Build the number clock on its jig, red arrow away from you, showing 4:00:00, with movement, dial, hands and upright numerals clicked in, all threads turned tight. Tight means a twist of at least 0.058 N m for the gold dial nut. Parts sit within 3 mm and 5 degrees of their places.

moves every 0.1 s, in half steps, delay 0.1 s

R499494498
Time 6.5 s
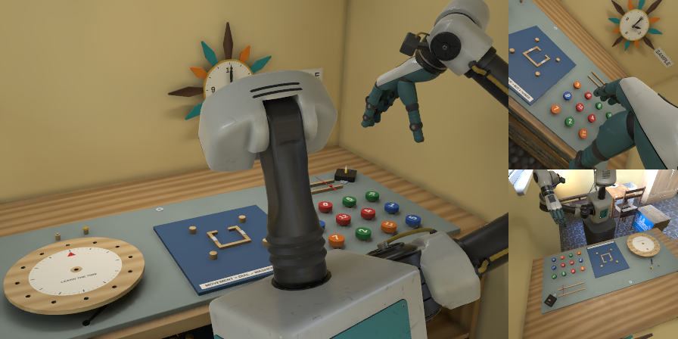C522 R562573484500600500440500580096t515488623i521606624m504606625r487607622l472604602e624578428

Rm500498500
Ri498500500m500481499r500489501l500498501
Ri496500500m500456485r500458494l502476507
Ri495500500m502444462r502436467l506446496
Rm502457456r503448447l507438468
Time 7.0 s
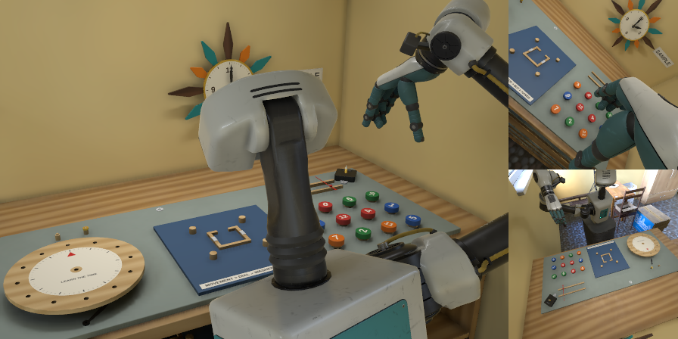C522 R562573484500600500440500580087t515488623i518605624m504574618r487579621l473591608e624578427

Ri498500500m502481467r502476454l504461454
Rr501496475l502487462
Rm500499493r500500493l500501484
Rm500500496l501500495
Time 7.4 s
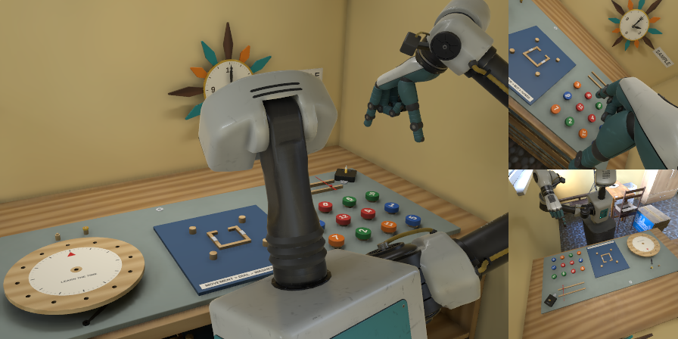C522 R562573484500600500440500580072t515488623i516605624m506544578r490540569l478539563e624578427

R499490496r500500498e502504509
R500476494502500501500l500500498e504492507
R500458492e507474506
R500444492l500500499e507450496
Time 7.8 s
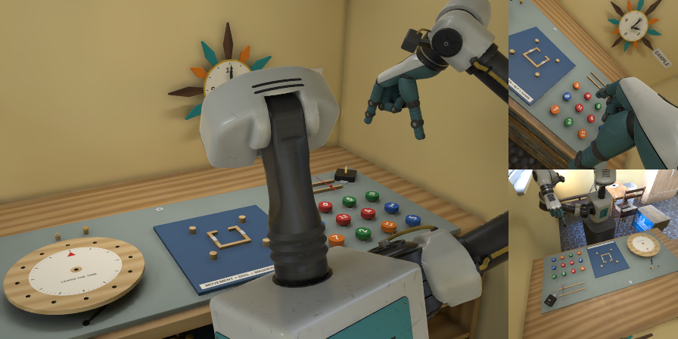C522 R563570484499600501440499580072t515488623i516605624m506544575r490540566l478539560e624577427

R500434494e506424479
R497434497e505420476
R496440499e505434489
R496448501e508450502
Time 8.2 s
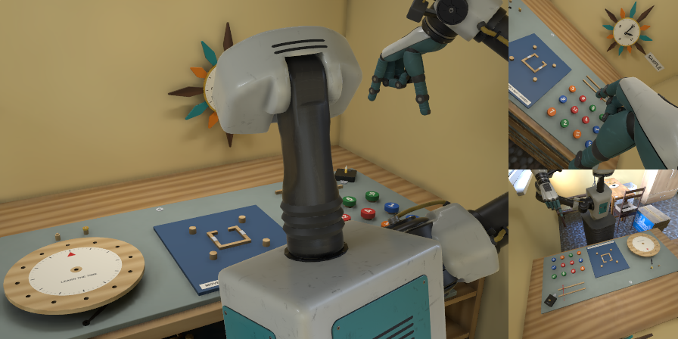C522 R563559483499600501440499580072t515488623i516605624m506544575r490540566l478539560e625562421

R498452501e507454504
R496454501e507456506
R494452500e505452504
R494458500e508464515
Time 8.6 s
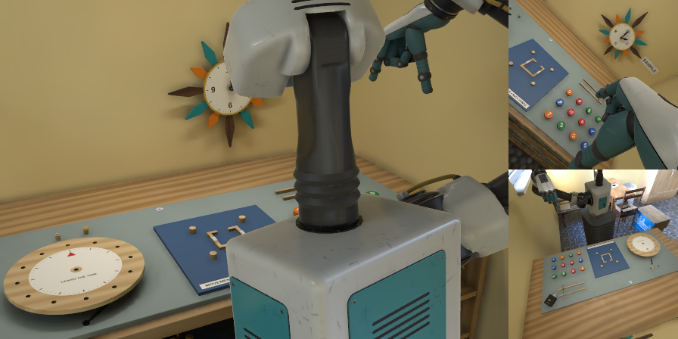C522 R563550483499600501440499580072t515488623i516605624m506544575r490540566l478539560e626550420

R493470502e508486531
R493486502498500499500e504504528
R495496503e501508517
hold
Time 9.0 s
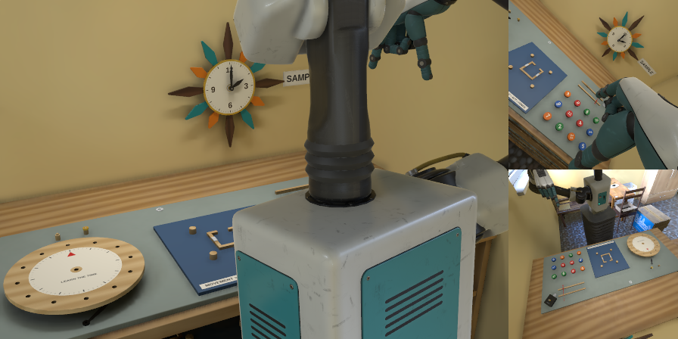C522 R563545483499600500440500580072t515488623i516605624m506544575r490540566l478539560e627544423

hold
hold
hold
R498494499
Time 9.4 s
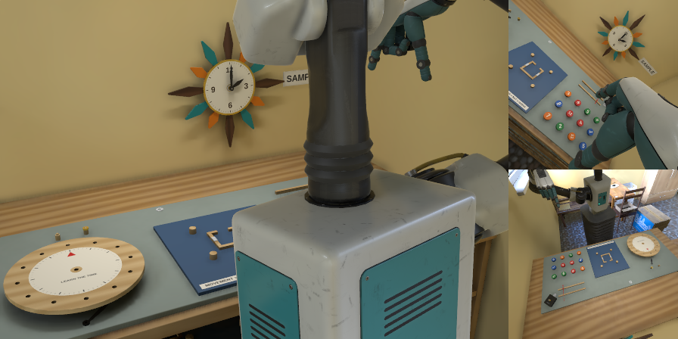C522 R562546484499600500440500580072t515488623i516605624m506544575r490540566l478539560e627544423

R498494506502498501500
R501496513
R502498523504496501500
R501500532506496502500
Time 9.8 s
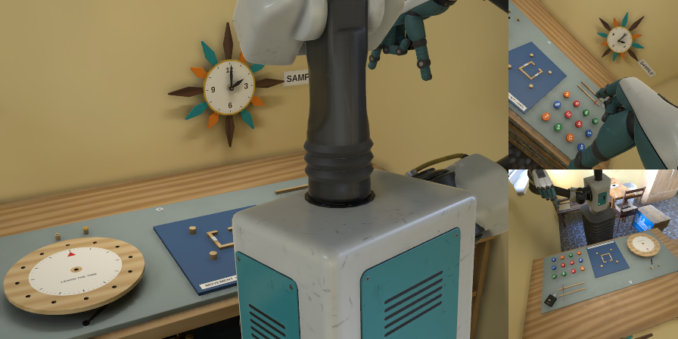C522 R563546485499600501439499580072t515488623i516605624m506544575r490540566l478539560e627545424

R503502542506494502500
R503506549506492500500
R503512557506492500500
R499518562508494502500
